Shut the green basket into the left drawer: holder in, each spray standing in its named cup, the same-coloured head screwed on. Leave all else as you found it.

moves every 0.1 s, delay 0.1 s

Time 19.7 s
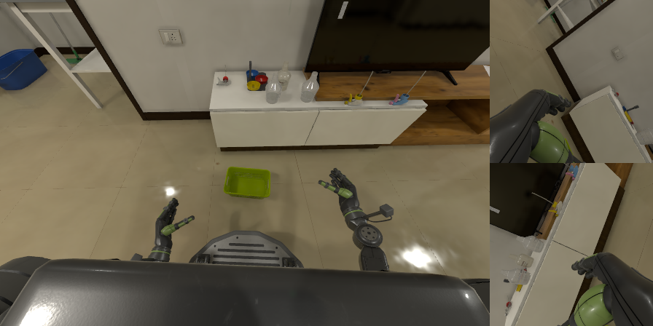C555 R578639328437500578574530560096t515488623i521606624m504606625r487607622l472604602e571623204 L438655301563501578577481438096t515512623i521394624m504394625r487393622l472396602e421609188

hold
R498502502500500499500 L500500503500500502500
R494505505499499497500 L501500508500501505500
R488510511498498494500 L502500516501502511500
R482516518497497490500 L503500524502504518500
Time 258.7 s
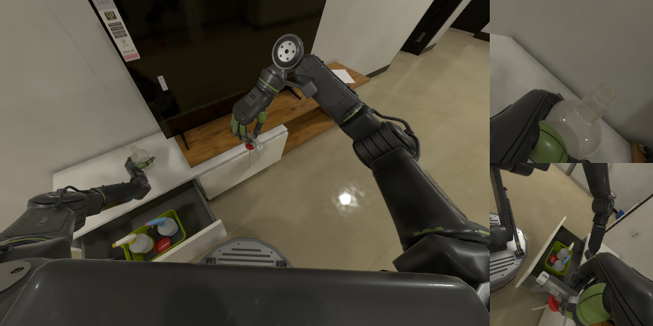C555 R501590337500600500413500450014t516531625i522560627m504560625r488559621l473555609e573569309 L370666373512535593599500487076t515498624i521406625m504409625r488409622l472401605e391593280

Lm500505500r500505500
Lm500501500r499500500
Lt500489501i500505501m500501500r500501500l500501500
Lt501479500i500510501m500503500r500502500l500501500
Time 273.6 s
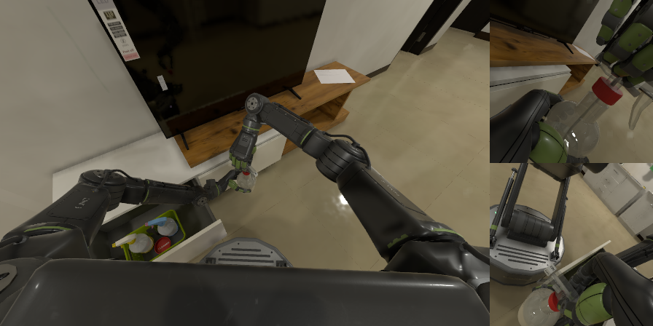C555 R503629335501600496452497412013t518532625i517562627m503558624r488555620l473555609e560580306 L505660334594534494493500400065t514493624i520412625m503413625r488412622l472414610e412593290

hold
hold
Rt492528488i503474489
hold
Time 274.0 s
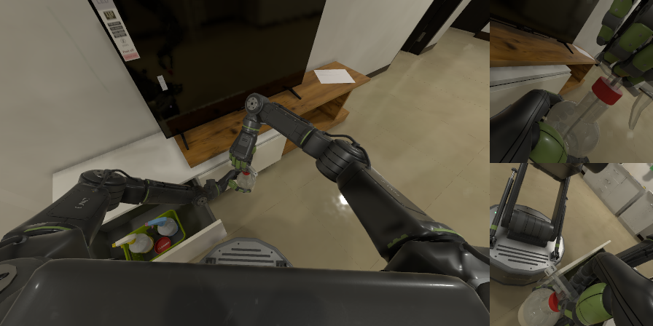C555 R503629335501600496452497412013t518532625i517562627m503558624r488555620l473555609e560580306 L505660334594534494493500400065t514493624i520412625m503413625r488412622l472414610e412593290

Rt491528488
Ri502475490
hold
hold
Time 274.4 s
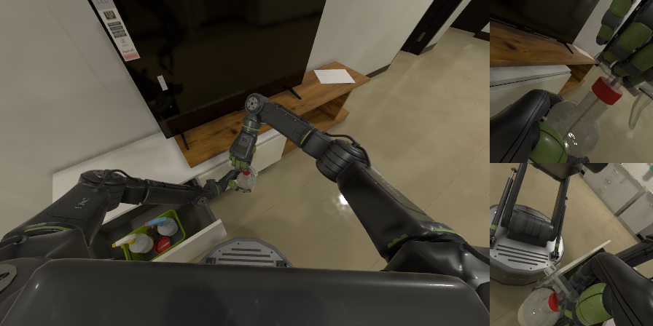C555 R503629335501600496452497412013t518532625i518562627m503558624r488555620l473555609e560580306 L505660334594534494494500400065t514493624i520412625m503413625r488412622l472414610e412593290

R500499499500503500500
R500499499500509500500
R501499499501519500500
R502499499501527500500e530510491
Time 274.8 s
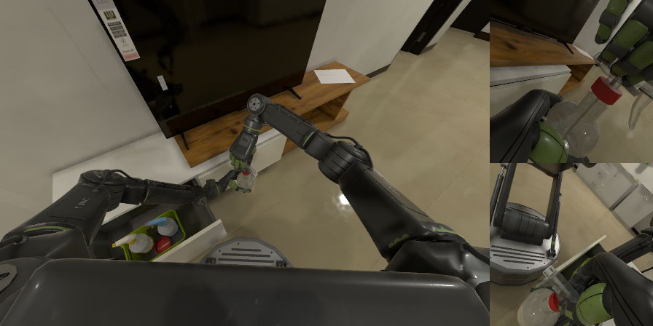C555 R502629335500600496439497421014t515532625i518562627m503559625r488556620l473555609e564582304 L505660334594534494494500400065t514493624i520412625m504413625r488412622l473414610e412593290

R502500499500534500500
R501500499500539500500
R501500499500542500500t499529489i501480492r500495498
R502499499500543500500t503530489i501483493
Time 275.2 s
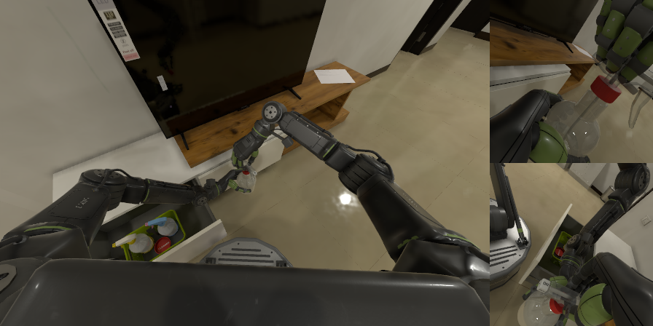C555 R503629335499600497409498459014t507530624i519557626m503560625r488562622l473555609e576587300 L505661334594534493493500400065t515492624i520412625m503413625r488412622l473414610e412592291

R502499499500543500500
R501500499500543500500t505531489i500486494
R501500499500543500500
R501500499500543500500t506531489
